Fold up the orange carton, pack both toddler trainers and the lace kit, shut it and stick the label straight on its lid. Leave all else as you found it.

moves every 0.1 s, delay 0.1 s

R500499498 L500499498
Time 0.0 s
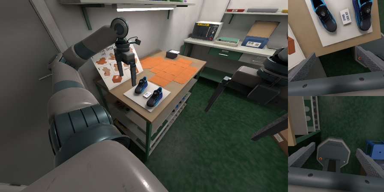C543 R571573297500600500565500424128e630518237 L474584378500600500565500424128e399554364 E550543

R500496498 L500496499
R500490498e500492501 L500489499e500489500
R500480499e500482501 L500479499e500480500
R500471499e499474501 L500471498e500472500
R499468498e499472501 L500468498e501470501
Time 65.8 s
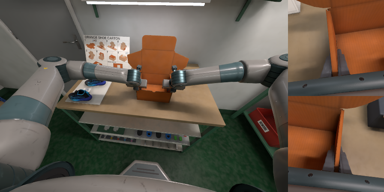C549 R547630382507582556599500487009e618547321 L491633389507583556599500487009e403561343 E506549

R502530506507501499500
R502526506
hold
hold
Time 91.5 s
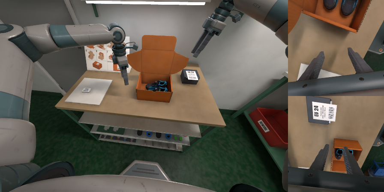C549 R575569395474597500486496401044e617524316 L465603375500600500540500409073e390532334 E506549

L429508504500470500500
L430511505500470501505
L431513506500471501500
L431516507499471501500e468512474
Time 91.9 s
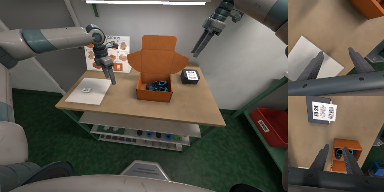C549 R575569396474597500486496401044e617524316 L441605376501600500570500428078e374535324 E506549

L430516507500471500500e471512475
L431516507500470500504e473510474
L431516507500470500500e477511477
L431516508500471501500e480510478
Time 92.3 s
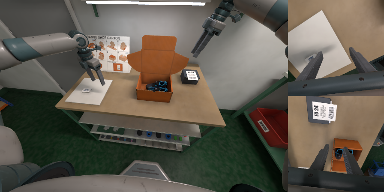C549 R575570396474597500486496401044e617524316 L418611379501600500590499456082e362539314 E506549

L431516508500477501500
L435515507501484501500
L454510504501491501500
L476504501
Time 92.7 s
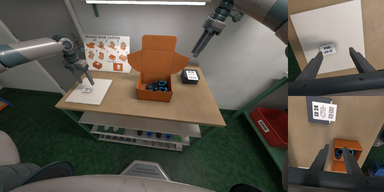C549 R575569396474597500486496401044e617524316 L394617382501600499599499484082e355542306 E506549

hold
hold
hold
hold
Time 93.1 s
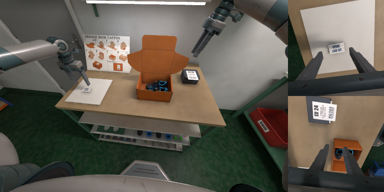C549 R575569396474597500486496401044e617524316 L388618383500600500599500488082e354544304 E506549

hold
L501499499
L503498500
hold
hold
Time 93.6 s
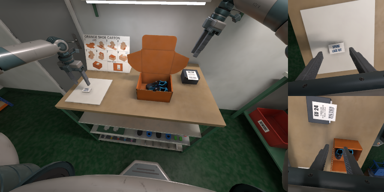C549 R575569396474597500486496401044e617524316 L388618383500600500599500488082e354543304 E506549

hold
hold
L500509497500495500500
L500519497500491500500
L500532496
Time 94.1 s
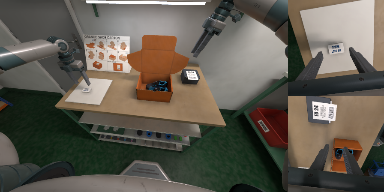C549 R575569396474597500486496401044e617524316 L389618383500600500599500488082e354544305 E506549

L500537497e503511505
L501535497
L501527498500499500500
L501515499
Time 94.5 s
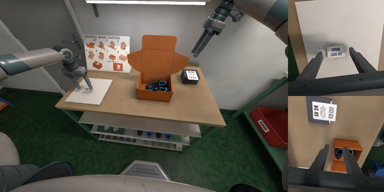C549 R575569396474597500486496401044e617524316 L388630382500600500600500495082e354547305 E506549

hold
hold
L500499499500500500460
L500499499500500500460
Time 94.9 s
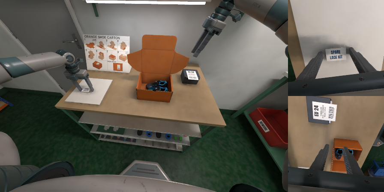C549 R575569396474597500486496401044e617524316 L388634382500600500600500496082e355548306 E506549

L501499499500500500460
L501498499500500500490
L501498499500500500490
L501498499500500500490
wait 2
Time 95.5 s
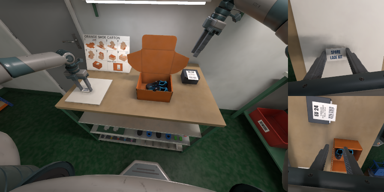C549 R575569396474597500486496401044e617524316 L388634382500600499600500496059e355548306 E506549

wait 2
L502475498
L506453498
L519438497
L534443494500502500500
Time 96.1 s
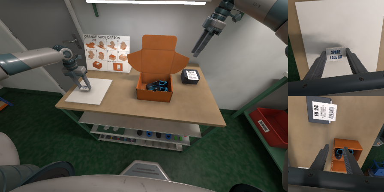C549 R575569396474597500486496401044e617524316 L389625382500600500600500496059e354547305 E506549

L549456493500512500500e515480517
L559470492500524500500
L564480491499533500500
L566484491499538500500
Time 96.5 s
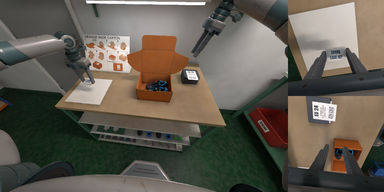C549 R575569396474597500486496401044e617524316 L405611380500600500598500480059e357540308 E506549

L566485491500539500500e528489528
L566486491500540500500
L566486491500540499500
L566486491500540499500
